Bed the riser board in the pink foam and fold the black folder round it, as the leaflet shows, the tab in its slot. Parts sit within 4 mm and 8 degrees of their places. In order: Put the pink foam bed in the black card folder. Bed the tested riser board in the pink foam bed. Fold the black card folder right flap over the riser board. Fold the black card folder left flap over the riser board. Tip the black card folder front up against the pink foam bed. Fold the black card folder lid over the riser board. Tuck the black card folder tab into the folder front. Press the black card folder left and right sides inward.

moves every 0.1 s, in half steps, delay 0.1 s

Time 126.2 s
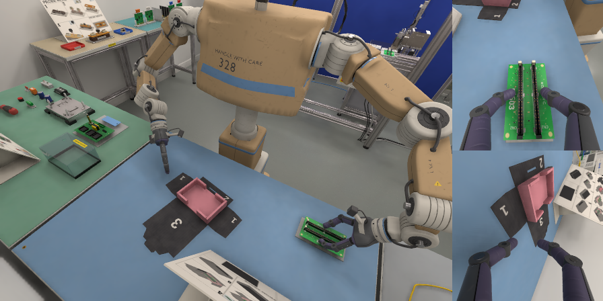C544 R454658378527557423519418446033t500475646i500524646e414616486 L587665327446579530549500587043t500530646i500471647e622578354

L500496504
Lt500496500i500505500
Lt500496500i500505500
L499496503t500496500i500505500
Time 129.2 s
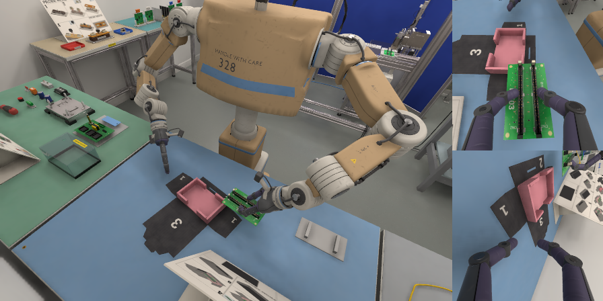C544 R454658378527557423519418446033t500475646i500524646e414616486 L522656346451579537560500580030t500524646i500478646e600581348

L423496523498504501500i500507498
L421496524500504500500i500508498e422496500
L421498524500504500500i500507498
L423498523498504501500i500508498
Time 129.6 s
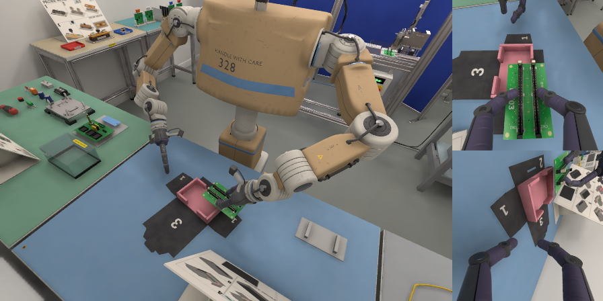C544 R454658378527557423519418446033t500475646i500524646e414616486 L505656351452579539563499578030t500523646i500477646e585582348

L431502522498504501500t500493498i500510497
L442508518t500491497i500513496
L468516511t500490497i500514495
L488522507t500489497i500516495
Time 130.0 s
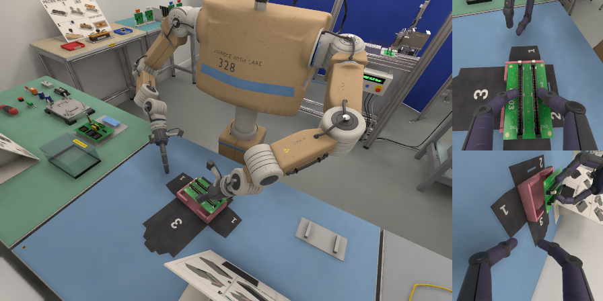C544 R454658378527557423519418446033t500475646i500524646e414616486 L490657355453579540565499576029t500523646i500478646e569582351

L501514502t500491497i500514495
Lt500495499i500508498
Li500507499
Li500507498
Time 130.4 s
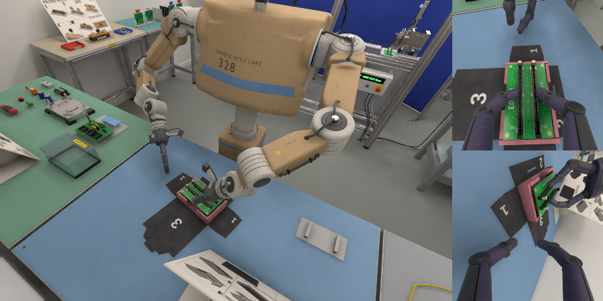C544 R454658378527557423519418446033t500475646i500524646e414616486 L488661356453579540565500576029t500523646i500478646e567584352

hold
hold
hold
L504496500500502500500
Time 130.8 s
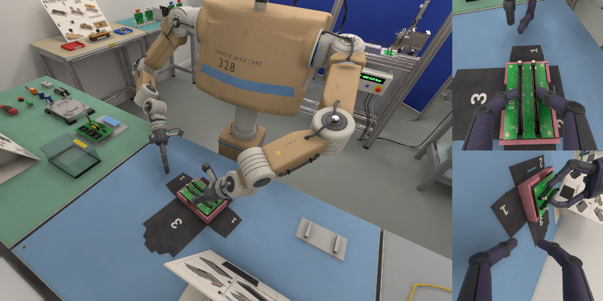C544 R454658378527557423519418446033t500475646i500524646e414616486 L488660356453579540565500576030t500523646i500477646e567584352

L506496500
L507496501
hold
hold
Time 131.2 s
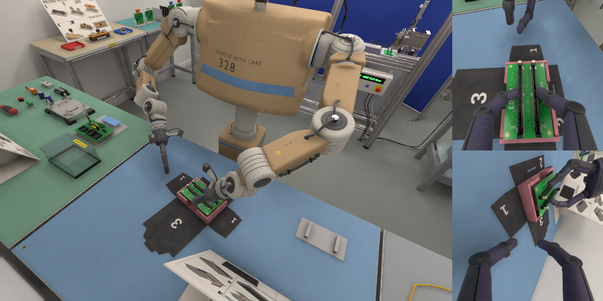C544 R454658378527557423519418446033t500475646i500524646e414616486 L489660355454579540565500576030t500523646i500477646e567584352

L503498501
hold
hold
L502498506
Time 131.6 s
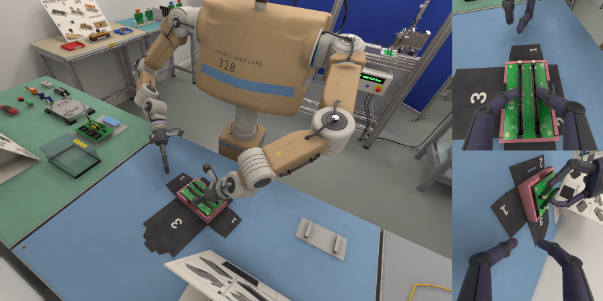C544 R454658378527557423519418446033t500475646i500524646e414616486 L489660355454579540565500576030t500523646i500477646e567584352

L502502506
L503504503
L503504501
L503506501
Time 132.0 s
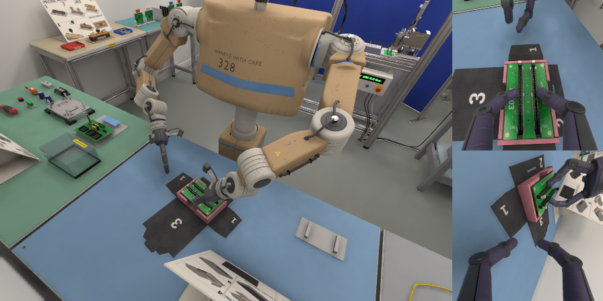C544 R454658378527557423519418446033t500475646i500524646e414616486 L489661356454579540565500576030t500523646i500477646e567584352

L503508503
L503512503
L503514503
L503514501
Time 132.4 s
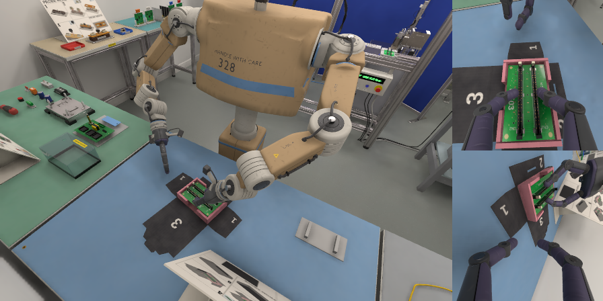C544 R454658378527557423519418446033t500475646i500524646e414616486 L489664356454579540565500576030t500523646i500477646e566585353

L503512501
L503510503
hold
L503500501
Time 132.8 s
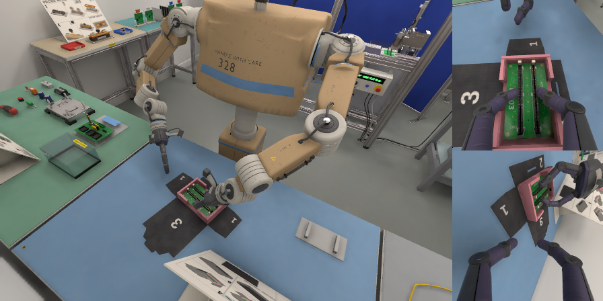C544 R454658378527557423519418446033t500475646i500524646e414616486 L489667356454579541566500576030t500523646i500477646e564587354

L503498501
R503498501
hold
R506514498 L503500503
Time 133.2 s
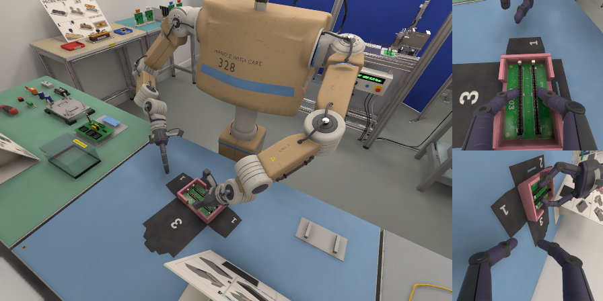C544 R454658378527557423519418446033t500475646i500524646e414616486 L488667356454579540565500576030t500523646i500477646e564587354

R508534492 L503502503
R508540492 L503504503i500508498
R506534498 L502508504t500493498i500510498
R503522501 Lt500492497i500512496
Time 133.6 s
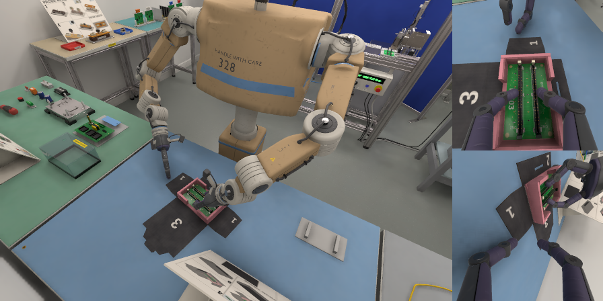C544 R455665377527557423519418446033t500475646i500524646e417619485 L488668356453579541565500576030t500523646i500477646e564587355

Lt500490497i500514496
Lt500489496i500516495
Lt500488496i500517494
Rt500495502 Li500518494
Rt500494502
Li500517495
Rt500493502
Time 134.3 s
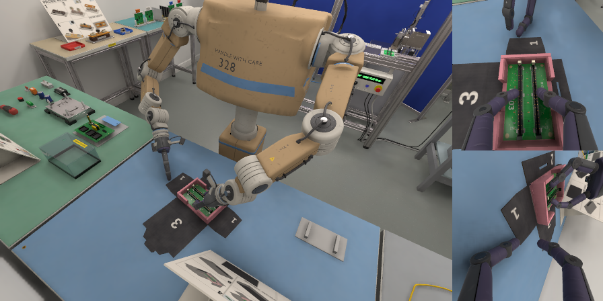C544 R455667377527557423519418446030t500478645i500524646e419620485 L488668356453579541565500576029t500523645i500478646e563587355

R502500499t500492502
R507498497
R514496492t500491502
R518498490
R516500491t500492502
R517498493497498497500
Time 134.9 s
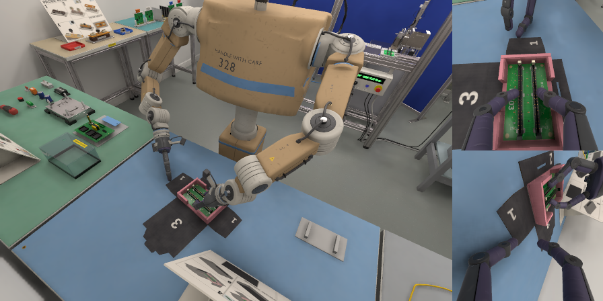C544 R456666376526558423519418446033t500475646i500524646e419620484 L488668356453579540565500576029t500523645i500478646e563587355

R514494496492498497500
R513488499486500493500t500495502
R512484502481500491500t500497501
R515478500478498490500t500500501
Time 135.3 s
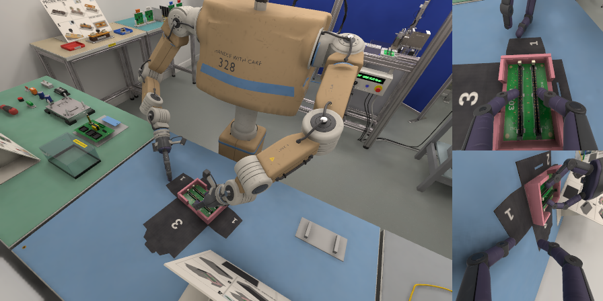C544 R456664376527554420519416449038t500470647i500524646e420621485 L488668356453579540565500576028t500523645i500478646e563587355

R518474497481500491500t500504500
R520470492486500493500t500508499
R521470489t500510499
R513480495499500498500t500511499
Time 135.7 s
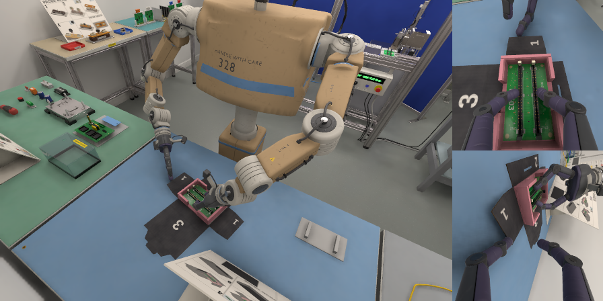C544 R458660375529544415515410459041t500466648i500524646e421621489 L489668355453579540565500576028t500523645i500478646e563587355

R494492507507500501500t500508499
R479506517512500504500t500502499
R477520518515500505500t500499499
R485528511516500506500
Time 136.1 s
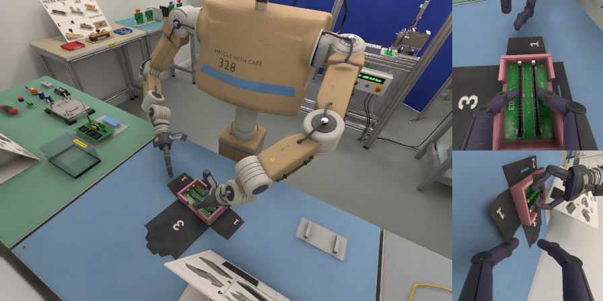C544 R457659376529548417516412455030t500478646i500524646e419620488 L488668356453579540565500576028t500523645i500478646e563587355

R497530503516500506500t500498500
R510522494510500504500
R522508484
R526498480
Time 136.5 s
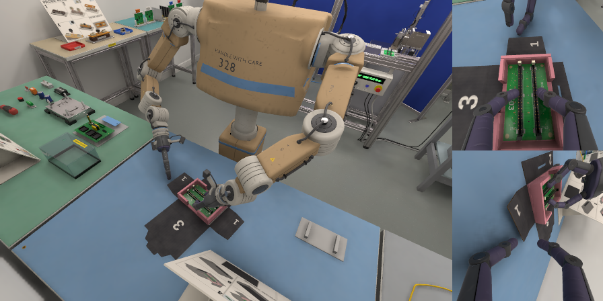C544 R456665377527557422519418447033t500475646i500524646e419620485 L488668356453579540565500576028t500523645i500478646e563587355

R528490478
R529482477503500501500
R529476477507500501500
R529470477510500502500t500501500
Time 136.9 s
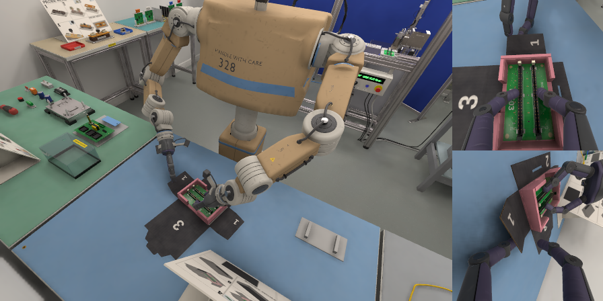C544 R461664372527558423520418446034t500474646i500524646e422623480 L488668356453579540565500576028t500523645i500478646e563587355

R529468477508500503500
R531470476508500503500t500502500
R532476474510500502500
R535484470512500504500
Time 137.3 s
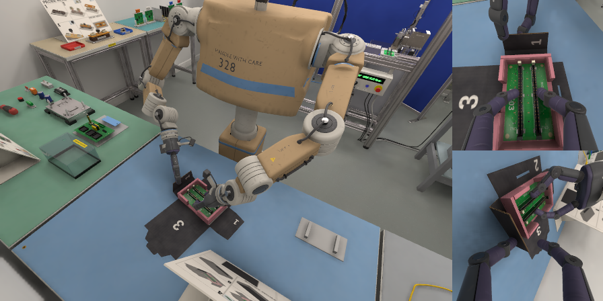C544 R467659367525563427521422441034t500473646i500524646e423623470 L488668355453579540565500576028t500523645i500478645e563587355

R533492471510500504500t500502500
R530500474508500503500t500501500
R528506480507500501500
R522506484505500502500t500499500
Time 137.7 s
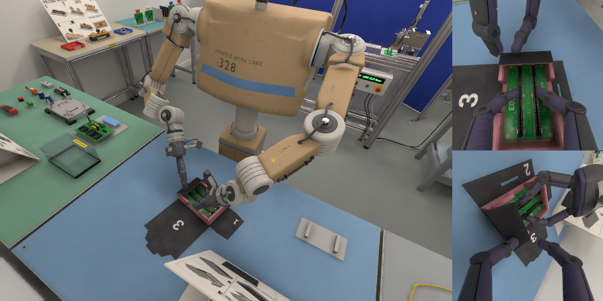C544 R473657361524569431523427435031t500477646i500524646e428623457 L489668355453579540565500576028t500523645i500478645e563587355

R513506490
R507506495500500500500t500498500
R502506499t500497501
R503508501t500496501
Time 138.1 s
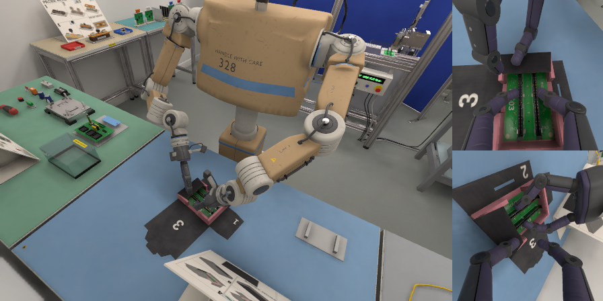C544 R477659358523571433524429433030t500478645i500524646e431623453 L489668355453579540565500576028t500523645i500478646e564587355

R503508501t500495502
R503508501t500493502 L499506509500500500500
Rt500491503
Rt500489503
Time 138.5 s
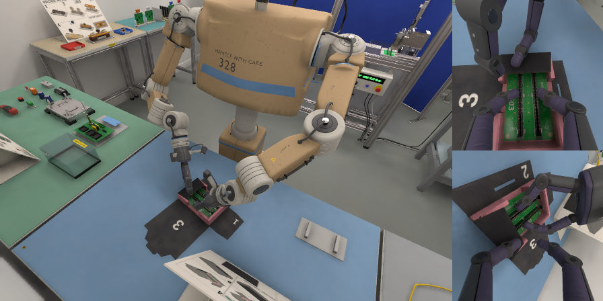C544 R477659358523571433524429434027t500481644i500524646e431624453 L489668355453579540565500576028t500523645i500478646e564587355

Rt500488503
Rt500487503 Lt500487496i500518494
R501506502t500486504 L500502506t500480492i500528488
Rt500485504 L502494506t500479492i500530488
Rt500484504 L503492503t500491497i500514496
Rt500483504 Lt500501500i500499500
